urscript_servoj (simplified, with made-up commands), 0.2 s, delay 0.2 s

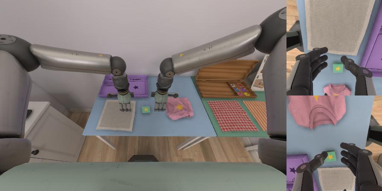R joints 115 20 -128 112 -55 11 -2, 473 -103 899, 0 1 -100, -100 1 0, 34, tips 0 -27 145, 23 25 147, 0 25 147, -23 25 146. L joints 103 27 -111 111 -71 5 -7, 470 106 901, 0 0 -100, 100 0 0, 34, tips 0 27 145, 23 -25 146, 0 -25 146, -23 -25 146. Torso joints 723. Base. Head 0 52. Camera 131 0 1443, 62 0 -79, 0 -100 0
right: servoj([2.0049, 0.3510, -2.2342, 1.9559, -0.9529, 0.1999, -0.0336])
right: rq_move(185)
right: set_thumb([0.000, -0.027, 0.145])
right: set_index([0.023, 0.025, 0.147])
right: set_middle([0.000, 0.025, 0.147])
right: set_ring([-0.023, 0.025, 0.146])
left: servoj([1.7980, 0.4650, -1.9446, 1.9428, -1.2451, 0.0873, -0.1191])
left: rq_move(185)
left: set_thumb([0.000, 0.027, 0.145])
left: set_index([0.023, -0.025, 0.146])
left: set_middle([0.000, -0.025, 0.146])
left: set_ring([-0.023, -0.025, 0.146])
set_torso([0.723])
set_base([0.000, 0.000, 0.0000])
set_head([-0.0015, 0.9013])

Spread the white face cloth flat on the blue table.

right: servoj([2.0046, 0.3533, -2.2355, 1.9553, -0.9520, 0.1998, -0.0365])
right: rq_move(184)
right: set_middle([0.000, 0.026, 0.146])
right: set_ring([-0.023, 0.026, 0.147])
left: servoj([1.7976, 0.4617, -1.9445, 1.9397, -1.2456, 0.0883, -0.1186])
left: rq_move(186)
left: set_thumb([0.000, 0.028, 0.144])
left: set_index([0.023, -0.026, 0.146])
left: set_ring([-0.023, -0.026, 0.146])
set_base([-0.016, 0.109, 0.0015])
